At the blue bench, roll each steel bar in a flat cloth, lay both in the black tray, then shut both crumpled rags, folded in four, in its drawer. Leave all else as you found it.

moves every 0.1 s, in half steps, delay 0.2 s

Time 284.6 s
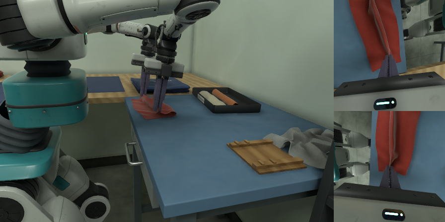C518 R491565435485599502596514525003e510482361 L474564484488599491404486476002e425488538

hold
R489498498500500500519 L489500498500500500520
R479498495500500500530 L478500493500500500531
R471496493501500497500 L471498493502500499500
R470496491501500497537 L471496493501500497538
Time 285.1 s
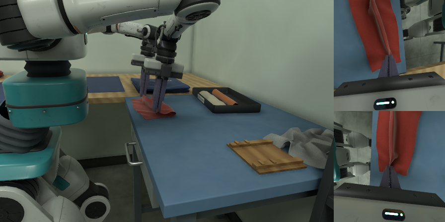C518 R489565434485599501596514525003e510482361 L472564483488599491404486476002e424488539

R473496492501500497500 L474496493501500494500
R479492495501500494510 L478492496501500494525
R491474497503500493500 L488476501501500494500
R501458497503500493500 L500458507501500494500
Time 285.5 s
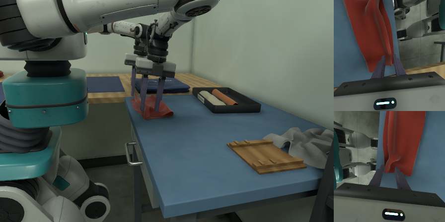C518 R483564433488599502596512525043e510479361 L466564482491599492404489476042e419488541

R505450497501500494500e490462492 L506450508501500494500
R506452498501500494500 L506450508502500496500
R504468499 L503470505
L503490501502500499503
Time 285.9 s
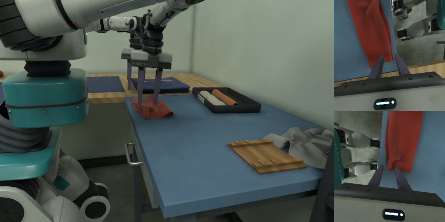C518 R483555432493600504597506525043e508472358 L466555483496600493403494475042e416485541

hold
hold
hold
hold
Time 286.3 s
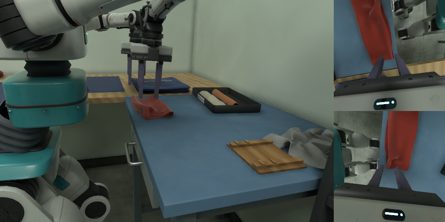C518 R484552432494600504597505525043e508472358 L466552483497600494403495475042e416484541

hold
hold
R515506504499500498500 L514506510
R531510510501500497500 L529512519501500497497
R543514514501500497500 L538516525
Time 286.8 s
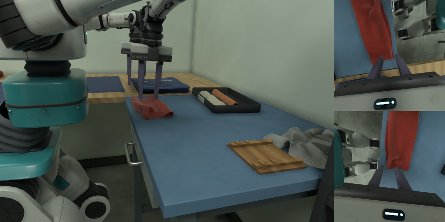C518 R485553432494600504597505525043e508472358 L467552484497600494403495475045e416485541

R550516517502500496497 L545518527501500494500e508498497
R550518517501500494500 L546520529501500494500e512502497
R547518516501500494500 L545520527501500494500e509504499
R539520515 L536522521e509504499
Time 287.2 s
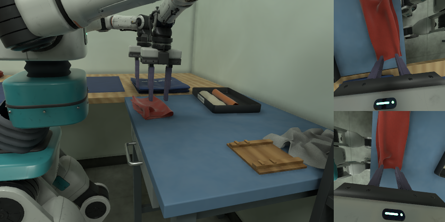C518 R495556436496600504597502525040e509475360 L477556490499600494403498475042e418486540

R528522510501500497500 L526522517502500496500e509510499
R518524505 L516524509501500497497e509512499
R509528503 L511528505
R506532501 L507532503
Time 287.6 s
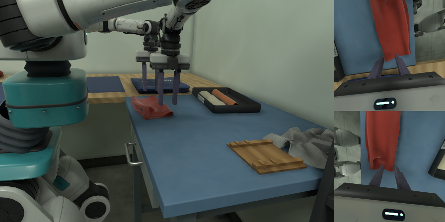C518 R501561438498600504597500525040e509478362 L483561494501600494403500475042e421487540

R504532502 L503532501
R503528501 L503526501
R503522501 L501520502
L501510502
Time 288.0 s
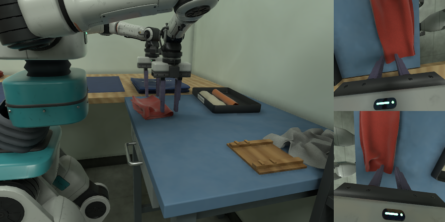C518 R503568438499600505597500525040e510481363 L484568494501600494403500475039e422490540

hold
R500500500
hold
R500500500500500500494 L500500500500500500495
R501500502 L502500499
R504500502500500500489 L504500499500500500489
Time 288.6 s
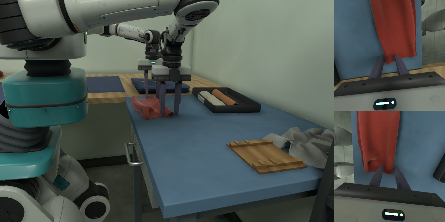C518 R503569438499600505597500525040e510482363 L484569494501600494403500475039e422490540

R506500501 L506502501
R506500501500500500493 L504502502500500500494
R506500501 L504500502
R506502501500500500494 L506500501500500500494
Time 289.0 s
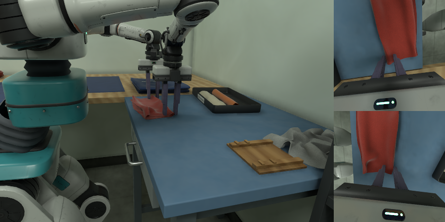C518 R504569439499600505597500525022e510482363 L485569494501600494403500475022e422490540

R506502501 L506500501
R506502501500500500494 L506502501500500500494
R506502501 L506502501
R506502501500500500495 L506500501500500500497
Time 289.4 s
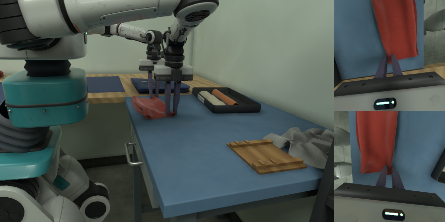C518 R505569439499600505597500525013e510483363 L486569495501600494403500475010e423490540

R506502501 L506500501
R506502501500500500495 L506502501502500499495
R506502501 L506502501
L504502502500500500500
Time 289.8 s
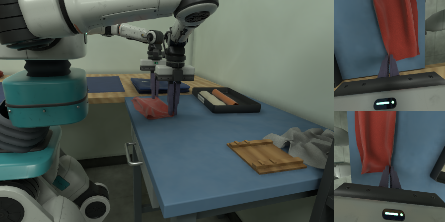C518 R506569439498600505597500525003e510483363 L487569495501600494403500475003e424490539

R503502501
hold
hold
hold
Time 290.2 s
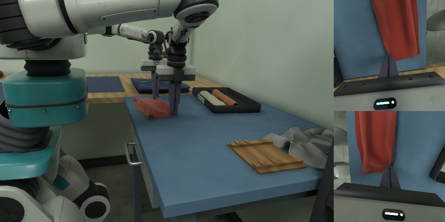C518 R506569439498600505597500525003e510483363 L488569495502600494403500475003e424490539

R496486498500498500500 L496484501500498500500
R492468498500494500500 L489466498500494500500
R489452498500492500500 L485454496500492500500
R486446497500492500500 L482448495500492500500
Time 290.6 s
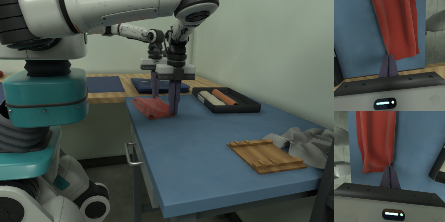C518 R506566439498600505596500527003e510482363 L487566495502600494404500473003e423489540

R485444496500494500500 L485446496501492502500
R482444495500496500500 L491444497e492472498
R482444498499502503500e491468497 L499444503499502503500
R479444502499508506500 L507444507499508506500
